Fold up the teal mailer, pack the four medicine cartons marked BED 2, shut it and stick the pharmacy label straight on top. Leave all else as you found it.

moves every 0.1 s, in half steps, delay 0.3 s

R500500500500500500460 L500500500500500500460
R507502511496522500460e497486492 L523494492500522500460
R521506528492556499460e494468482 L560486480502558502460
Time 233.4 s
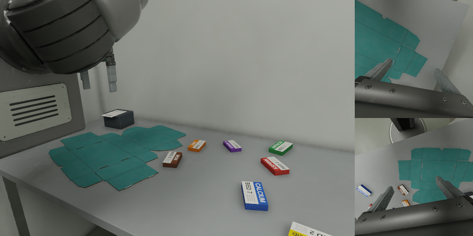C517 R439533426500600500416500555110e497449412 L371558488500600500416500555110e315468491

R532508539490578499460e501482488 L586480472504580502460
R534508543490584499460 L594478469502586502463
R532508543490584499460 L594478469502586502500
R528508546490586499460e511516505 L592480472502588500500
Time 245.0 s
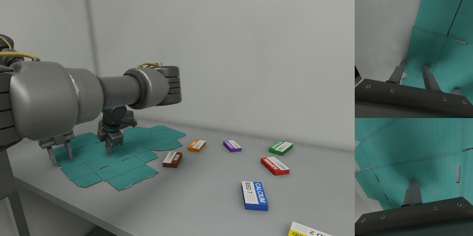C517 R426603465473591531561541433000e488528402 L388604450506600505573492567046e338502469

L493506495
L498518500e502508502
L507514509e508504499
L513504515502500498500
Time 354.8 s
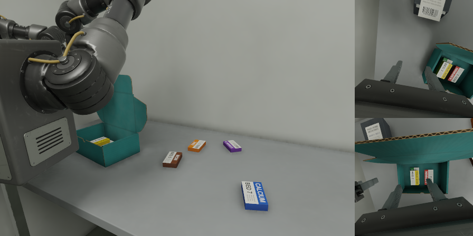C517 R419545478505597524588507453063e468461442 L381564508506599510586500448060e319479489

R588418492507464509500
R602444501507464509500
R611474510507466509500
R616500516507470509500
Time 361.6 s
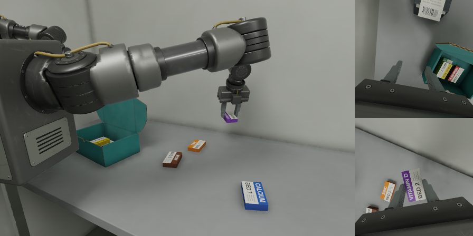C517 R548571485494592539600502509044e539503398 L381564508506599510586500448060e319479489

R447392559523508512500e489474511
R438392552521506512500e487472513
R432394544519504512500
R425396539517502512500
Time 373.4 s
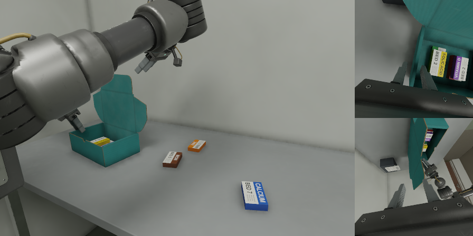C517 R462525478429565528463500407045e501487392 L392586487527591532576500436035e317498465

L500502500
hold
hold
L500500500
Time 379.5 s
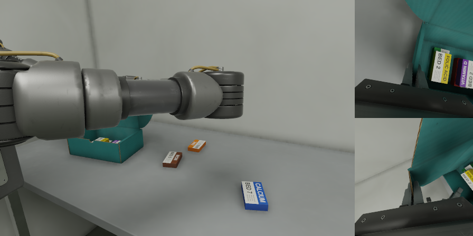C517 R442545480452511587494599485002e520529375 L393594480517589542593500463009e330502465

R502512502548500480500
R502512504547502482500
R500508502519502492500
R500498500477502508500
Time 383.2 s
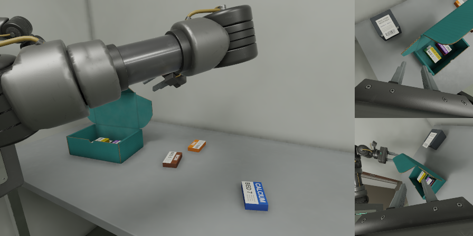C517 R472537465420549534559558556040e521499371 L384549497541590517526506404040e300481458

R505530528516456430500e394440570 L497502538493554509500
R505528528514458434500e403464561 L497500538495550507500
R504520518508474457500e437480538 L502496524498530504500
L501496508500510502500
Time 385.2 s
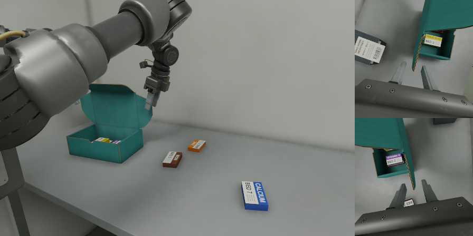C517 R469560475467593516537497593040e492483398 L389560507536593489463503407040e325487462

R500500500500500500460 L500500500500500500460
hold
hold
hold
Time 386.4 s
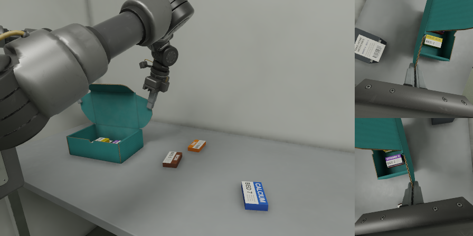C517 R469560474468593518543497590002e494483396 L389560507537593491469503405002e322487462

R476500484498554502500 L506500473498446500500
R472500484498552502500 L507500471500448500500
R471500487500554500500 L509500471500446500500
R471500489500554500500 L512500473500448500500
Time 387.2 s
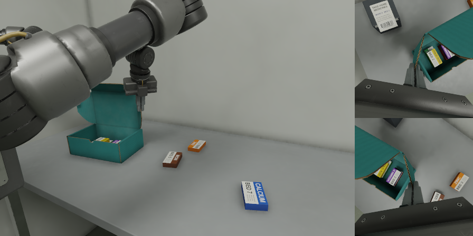C517 R460560467489593536595500530002e500483391 L390560495533593518547500412002e310488462

R470500503500554500500e443484535 L522500482500448500500e565472488
R470500505500552500500e437488538 L525500484500446502500e574458477
R472500505502548500500e435484532 L523502484502450500500e574458473
R480508496512530495500e453480514 L510508481512468495500e541476482
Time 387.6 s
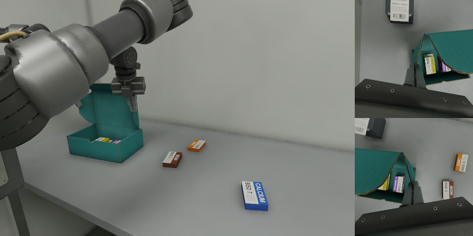C517 R454560467503593537600500490002e491481397 L394560491524592530578500438002e318486462

R486516483523510490500e482486502 L496516478523490492500e506494495
R488520475527502488500 L488520477529500489500
R490520477527500488500 L490522479527500489500
R492524479527500488500 L492524481529500489500
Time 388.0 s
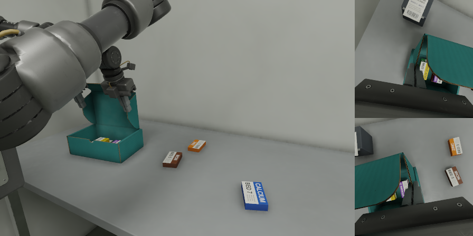C517 R449561467517591538591501459002e480478403 L398561487514591539595500467002e331479457

R494524480529500487500e456502522 L492526481529500491500
R494526482529500487500e434494526 L492526481529500489500e555502489
R492526483527500488500e419502534 L492526483529500489500e578494477
R492528483527500488500e395512538 L493526485529498491500e601498467
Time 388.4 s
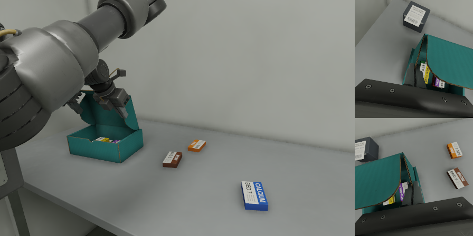C517 R447566462525579556591502458002e477478405 L396565482521579558595498467002e331480458

R495526486525500490500e379516537 L495524488525498492500e612506456
R497516492515500493500 L497514492516500495500e579506467
R498504496 L500504498506500499500
hold
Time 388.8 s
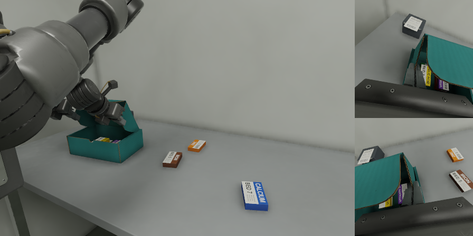C517 R445571458531563572591503459002e460479411 L395571478528562573594497467002e347481454

hold
hold
hold
hold
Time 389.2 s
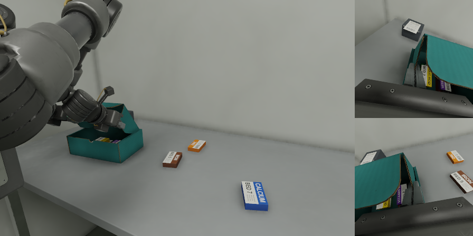C517 R445573457533556576591502459002e449480414 L394573477530556577594497466002e356482450

R500500500502500500540
R500500500502500502540e492496499
R500500500500500502540e490492497
R498498500500500500540
R500500500500500500537
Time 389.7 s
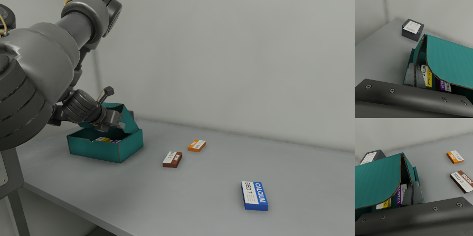C517 R445573457533556576591503459003e449480414 L394573478530556578594497466002e357482450

R502500500500500500500
R502500500
hold
R499500494
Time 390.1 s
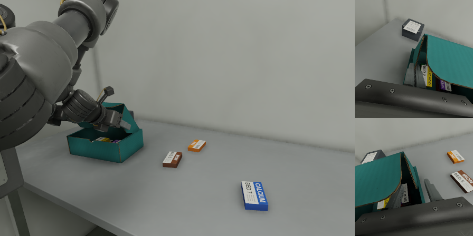C517 R445573457532556576591503459060e447479414 L394573478529556577594497466002e356482450

R495498470500504502500e453488496
R501492446500510504500e431480492
R533470443501526510500e474462482
R568452458502540518500e539442466
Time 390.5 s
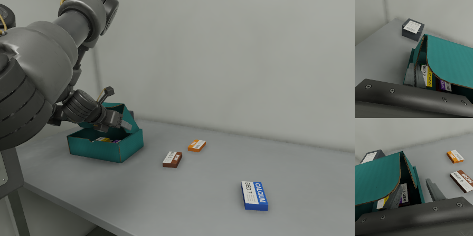C517 R445573456532556576591503459062e447479414 L394573478529556577594497466002e356482450

R570440480500548524500
R546436498498550524500
R519430514496548526500
R502430522494546527500
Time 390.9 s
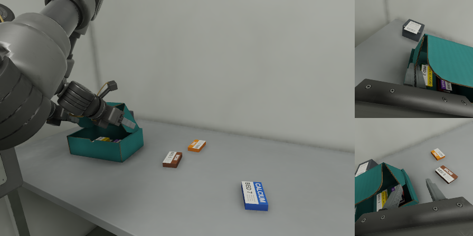C517 R454566446543559568579512440062e443471410 L394573478529556578594498466002e357482450

R490440527493546529500
R480456528491544533500
R467468529489542535500 L500500500
R454482528489538535500
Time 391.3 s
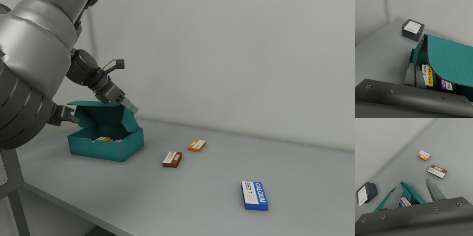C517 R457551449551571549549523416062e456457398 L394573478529556578594498466002e357482450

R444492529489538535500e484514518
R436498530487538537500e478522524
R432504530488536539500e481530530
R428510531488534539500
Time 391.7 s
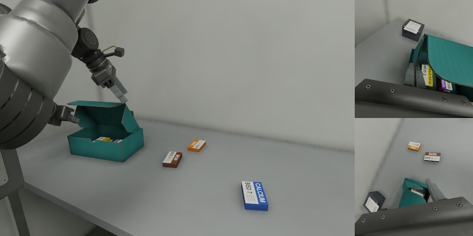C517 R449545455542586528515524404062e457456396 L394573478529556578594498466002e357482450

R426510531488534539500
R428510531487534537500
R440520526489528531500
R455532518492520523500
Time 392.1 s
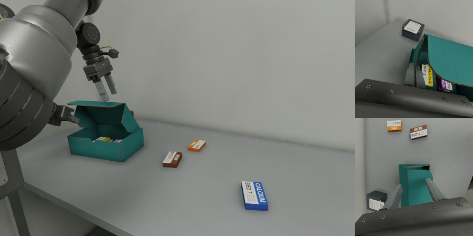C517 R434546462520597510482513402062e452462402 L394573478529556578594498467002e357482450

R479542512497510512500
R494542505
R500526502
R500508500
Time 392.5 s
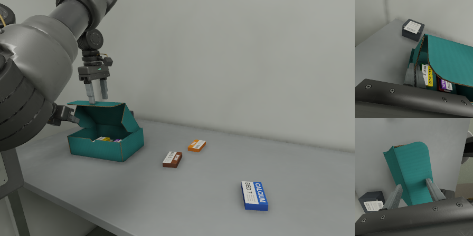C517 R423551467501600500463500407062e449472409 L394573478529556578594498466002e357482450

hold
hold
L500498500500500498523
Le504494496
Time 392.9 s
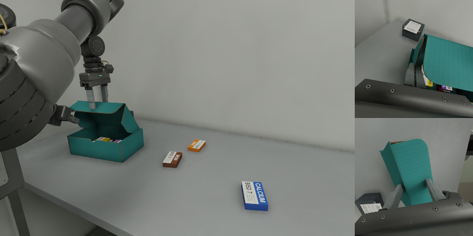C517 R422556467500600500463500407062e450476411 L394573478529556578594498467002e357482450

hold
Le507492491
hold
hold
L500500496
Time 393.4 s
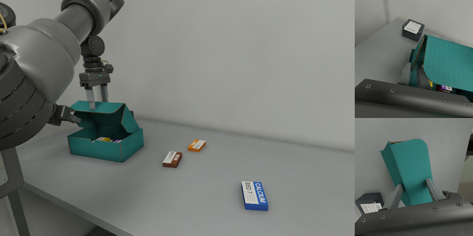C517 R422556467500600500463500407062e451475411 L394573478529556578594497467024e358481449

L492502475500498500500e543492470
R500502500 L478502458498496502500e551494465
R501508494506500499500 L452496480489500509500e450484521
R499516492510498497500 L429494516475506514500
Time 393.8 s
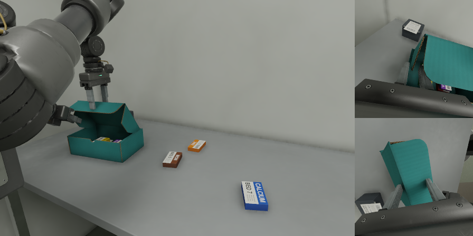C517 R422556467500600500463500407062e451475411 L394573477529556578594497467025e359480448

R493520495512498495500 L440500548467508515500
R489520495511498493500 L468508563465508513500
R495520490512498495500 L493510573463508511500
R501520488512498497500 L507508574463508509500
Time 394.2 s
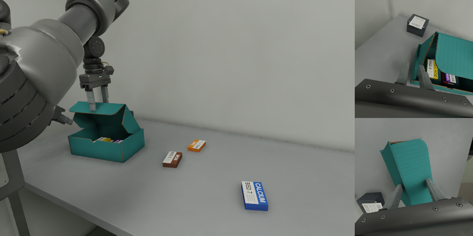C517 R423557466501600504463504407062e454475411 L385572474526564572594500466025e347477452

R501520488514500497500 L511508577465510507500e451524511
R499518490514500495500 L515514579465514507500
R495518490514500495500 L527518580468518503500
R495518490512500495500 L541518577472522497500
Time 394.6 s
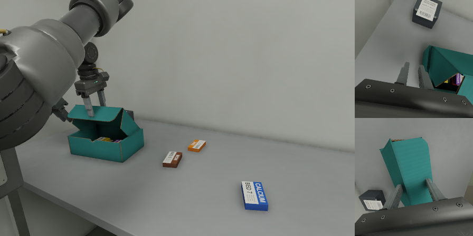C517 R421561464505599513465514407062e457476410 L381574489523583551592499462025e315482460

R497512494508500497500 L553520572475528492500
R500506498 L562522563481530488500
L576524541483528486500
L590526520485528485500
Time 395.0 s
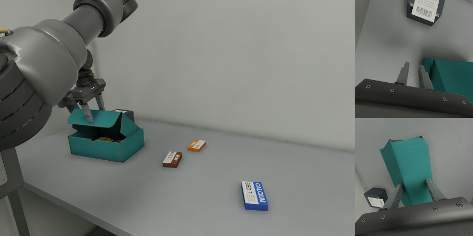C517 R421565462509597524465525410062e459476410 L387578505526593526587490451025e317489463

L597526489489526485500
L599524465493522487500
L592522451493516489500
L586522448495514490500
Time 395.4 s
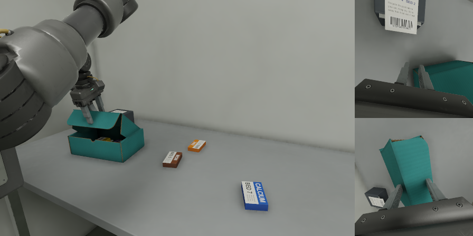C517 R420565462509596525466527410062e460476410 L403583515539592506572474436025e334501464

L562516450497510494500
L536512453
R505516508 L513506471
R508532517504500498500e495516509 L503502490
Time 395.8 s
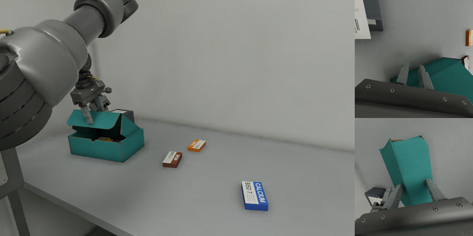C517 R420565462509596525466526410062e460476410 L423588506546588495560464428025e347509462

R510538525512500495500
R511536527519500492500
R508522517518500494500
hold
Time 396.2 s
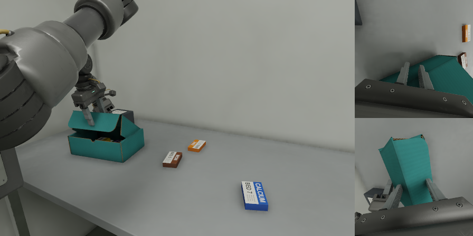C517 R421568463509596526466527410062e459478411 L428589500547588494558464427024e348510462

R502500504
hold
R502502502502500498500
R502508500508498495500
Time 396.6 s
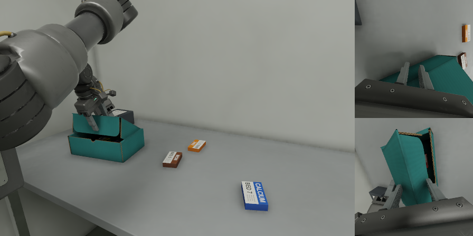C517 R422573467513593535467537413062e459481412 L428589500547588494558463427025e348510462

R504516496516498495500
R503522494519500492500
R501524492517500492500
R497522488500500498500
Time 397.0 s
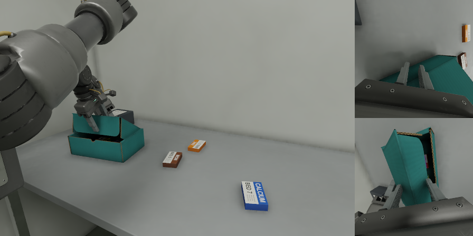C517 R422574467514592537468540414062e458481413 L428589500547588494558464427025e348510462

R497516484480500506500
R494514482469500513500
R494514480467500513500 L500500500
R494516480467500513500
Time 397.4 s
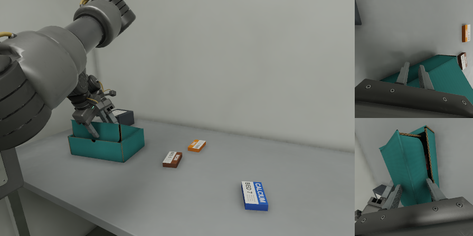C517 R422578464516588544469547417063e457483414 L428589499547588494558463427025e348510462

R492522483467500513500e503516506
R495528486473500511500e499520508
R495528488481500508500
R497522490488500503500
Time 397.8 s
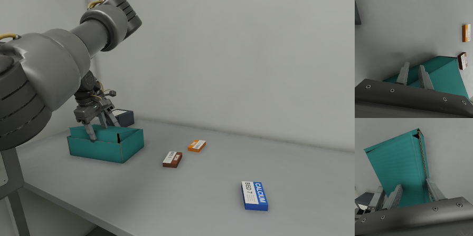C517 R421581461508597522466524409062e460486414 L428590499547588494558464427025e348510462

hold
R500502498498500500500
hold
R500496500500500500460 L500496502500500500540
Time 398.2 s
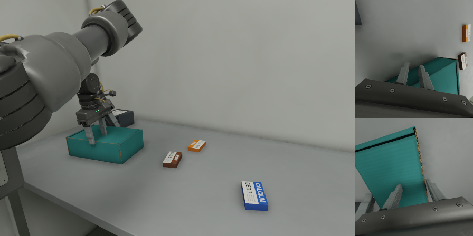C517 R420586459504599511465512407062e460490416 L428590499547588494558464427025e348510462

R500462500500500500460 L493474515500500500540
R500424500500500500460 L481446530500498498540
R498434498500500500460 L463436532496488496540
R498474496500500500460 L450448525491478493540
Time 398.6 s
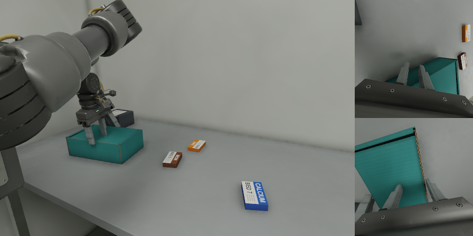C517 R420585459504599510466511407062e460490416 L428589500547588493558463427025e348510462

R498498500500500500468 L454466524489470489540
L466480525487462485540
L478488524484458483527e435508512
L480490524484456483500e439512510
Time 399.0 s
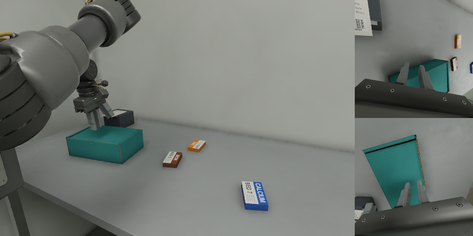C517 R420574458504599511466511407010e460483413 L419577506551586496565458436032e340504463

L482490522484456483500e445522509
L482492524485454485500
L482494526487454485500
L482494526489454485500
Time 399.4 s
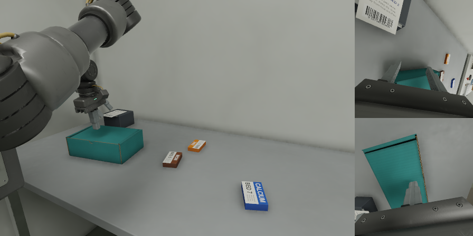C517 R420575459504599511465511407000e460483413 L414574511560580503574446460066e326505466

L484494524489454487500
L484494524489452489500
L484492526491452491500
L482494524493452493500
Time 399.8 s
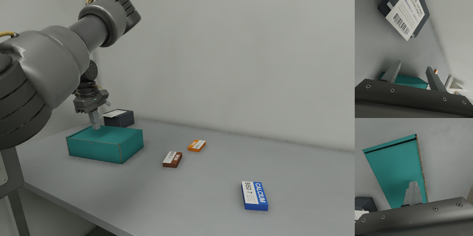C517 R420575459504599511465511407000e460483413 L410573517565573519575434497066e315510467

L482494526495450492500
L482492526495450494500
L482494524493450495500
L484494522496450496500e524488500
